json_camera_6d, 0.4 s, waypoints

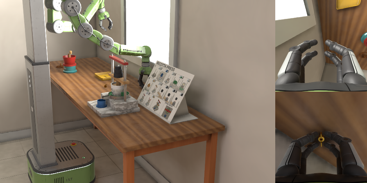R 57 -40 2678, 0 95 30, -95 -9 29, 13, tips 18 -14 147, 18 15 147, -18 15 147, -18 -15 147. L -252 -526 3056, 24 83 51, -92 36 -17, 20, tips 18 18 147, 18 -18 146, -18 -18 146, -18 18 147. Base. Camera 1540, 0 -95 -30
{"right": {"position": [0.057, -0.040, 2.678], "rotation": [-0.309, 0.285, -0.907, -0.951, -0.095, 0.294], "gripper": 0.013, "thumb": [0.018, -0.014, 0.147], "index": [0.018, 0.015, 0.147], "middle": [-0.018, 0.015, 0.147], "ring": [-0.018, -0.015, 0.147]}, "left": {"position": [-0.252, -0.526, 3.056], "rotation": [0.322, 0.427, -0.845, -0.917, 0.363, -0.166], "gripper": 0.020, "thumb": [0.018, 0.018, 0.147], "index": [0.018, -0.018, 0.146], "middle": [-0.018, -0.018, 0.146], "ring": [-0.018, 0.018, 0.147]}, "base": [0.000, 0.000, 0.000]}

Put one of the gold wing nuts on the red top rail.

{"right": {"position": [0.057, -0.040, 2.677], "rotation": [-0.309, 0.285, -0.907, -0.951, -0.095, 0.294], "gripper": 0.000, "thumb": [0.018, -0.005, 0.147], "index": [0.018, 0.006, 0.147], "middle": [-0.018, 0.004, 0.147], "ring": [-0.018, -0.004, 0.147]}, "left": {"position": [-0.253, -0.526, 3.056], "rotation": [0.322, 0.428, -0.845, -0.917, 0.363, -0.166], "gripper": 0.020, "thumb": [0.018, 0.018, 0.147], "index": [0.018, -0.019, 0.146], "middle": [-0.018, -0.018, 0.147], "ring": [-0.018, 0.018, 0.147]}, "base": [0.000, 0.000, 0.000]}
